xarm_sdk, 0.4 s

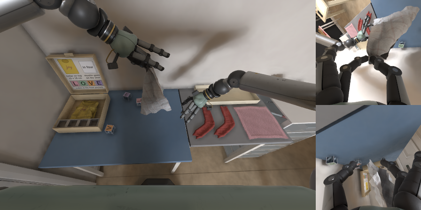R 554 -156 972, 1 67 -74, -96 20 17, 59, tips 0 -39 145, 23 102 129, 0 37 146, -23 102 129. L 529 37 1282, 12 -66 -74, 52 68 -52, 0, tips 0 12 144, 23 -78 145, 0 -6 145, -23 -89 140. Base. Head 0 52. Camera 131 -1 1545, 61 0 -79, 0 -100 0
right.set_servo_cartesian([554.2, -156.4, 971.6, 167.1, 40.2, -110.1])
right.set_gripper_position(396)
right.move_thumb(0.0, -39.1, 144.8)
right.move_index(23.0, 102.4, 129.0)
right.move_middle(0.0, 37.4, 146.5)
right.move_ring(-23.0, 102.4, 129.3)
left.set_servo_cartesian([529.0, 37.1, 1281.6, -145.1, 25.1, 158.7])
left.set_gripper_position(0)
left.move_thumb(0.0, 11.8, 143.6)
left.move_index(23.0, -77.5, 145.3)
left.move_middle(0.0, -5.9, 144.7)
left.move_ring(-23.0, -88.8, 140.2)
base.move(0.0, 0.0, 0.0)
head.move(0.0, 52.1)

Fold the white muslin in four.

right.set_servo_cartesian([549.2, -156.6, 973.4, 169.5, 43.7, -103.8])
right.set_gripper_position(401)
right.move_thumb(0.0, -39.2, 144.9)
right.move_index(23.0, 102.0, 129.3)
right.move_middle(0.0, 37.6, 146.5)
right.move_ring(-23.0, 102.8, 128.9)
left.set_servo_cartesian([532.2, 35.0, 1299.1, -142.5, 26.6, 159.8])
left.move_thumb(0.0, 3.2, 140.2)
left.move_middle(0.0, 6.5, 138.3)
left.move_ring(-23.0, -89.0, 140.4)
head.move(0.0, 52.2)
